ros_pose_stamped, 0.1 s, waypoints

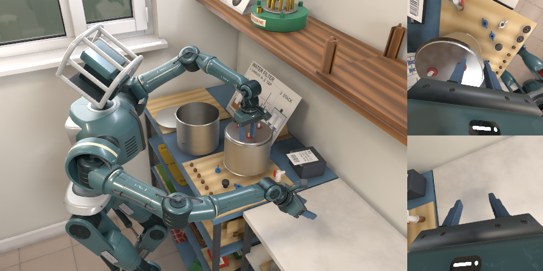R 754 -182 134, 72 25 -64, 33 -94 0, 60. L 549 112 222, 0 1 -100, -82 -57 -1, 41. Base. Camera 452 -1111 1108, -5 81 -59, 100 6 0
right_pose: {position: {x: 0.7544, y: -0.1820, z: 0.1343}, orientation: {x: -0.894, y: -0.150, z: -0.416, w: 0.071}}
right_gripper: {position: 0.0604}
left_pose: {position: {x: 0.5494, y: 0.1119, z: 0.2218}, orientation: {x: -0.885, y: 0.465, z: 0.001, w: 0.004}}
left_gripper: {position: 0.0410}
base: {forward: 0.0000, left: 0.0000, turn_left: 0.000}

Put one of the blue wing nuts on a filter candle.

right_pose: {position: {x: 0.7545, y: -0.1818, z: 0.1333}, orientation: {x: -0.895, y: -0.151, z: -0.414, w: 0.072}}
left_pose: {position: {x: 0.5355, y: 0.0620, z: 0.2067}, orientation: {x: -0.921, y: 0.390, z: 0.001, w: 0.004}}
base: {forward: 0.0002, left: -0.0003, turn_left: 0.000}
